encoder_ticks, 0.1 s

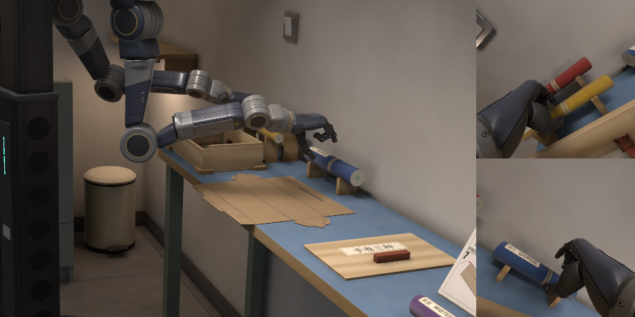R joints 62 7 -27 97 36 -37 -34, 527 -436 113, 55 -15 -82, 79 -21 57, 40, tips 15 9 125, 15 84 125, 6 43 74, -10 40 66, -22 39 60. L joints 2 40 -67 75 -19 -52 64, 589 -100 96, 45 -13 -88, -85 24 -47, 12, tips 15 -27 124, 15 -65 125, 6 -44 72, -10 -40 64, -21 -39 57. Torso joints 610. Base. Camera -857 -1764 580, 61 75 -26, 78 -62 5
2756,2126,1745,3152,2457,1631,1665,40,15,9,125,15,84,125,6,43,74,-10,40,66,-22,39,60,2071,2499,1290,2906,1831,1459,2777,12,15,-27,124,15,-65,125,6,-44,72,-10,-40,64,-21,-39,57,610,0,0,2048

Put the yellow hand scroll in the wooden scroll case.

2756,2126,1745,3153,2457,1631,1665,39,15,10,124,15,85,125,6,44,75,-10,40,66,-21,39,60,2071,2499,1290,2906,1830,1459,2777,0,16,-46,119,18,-46,119,6,-44,69,-10,-40,61,-20,-39,54,610,0,0,2048
